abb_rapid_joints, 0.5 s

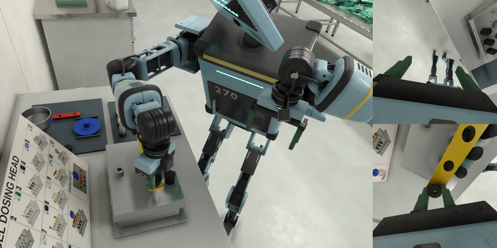R joints 116 13 -78 74 86 -100 151, 569 -49 982, 0 1 -100, -100 0 0, 30. L joints 142 45 -81 122 120 -102 82, 361 176 1122, -1 0 -100, 0 -100 0, 110. Torso joints 405. Base. Camera 964 227 1612, -67 -34 -65, -52 85 8
T_ROB_R: MoveAbsJ [115.6,13.2,-78.4,74.3,85.9,-100.1,150.9], vmax, fine, tool0;
T_ROB_R: g_MoveTo 30.0;
T_ROB_L: MoveAbsJ [142.3,44.8,-81.5,121.8,120.5,-102.2,81.7], vmax, fine, tool0;
T_ROB_L: g_MoveTo 110.0;
Set_torso [405.2];
Set_base [0.0,0.0,0.0];

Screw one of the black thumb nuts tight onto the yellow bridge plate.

T_ROB_R: MoveAbsJ [115.8,13.6,-78.4,74.4,86.6,-99.8,120.9], vmax, fine, tool0;
T_ROB_R: g_MoveTo 41.0;
T_ROB_L: MoveAbsJ [142.4,44.8,-81.4,121.7,120.6,-102.3,81.8], vmax, fine, tool0;
Set_base [-0.1,0.1,0.0];
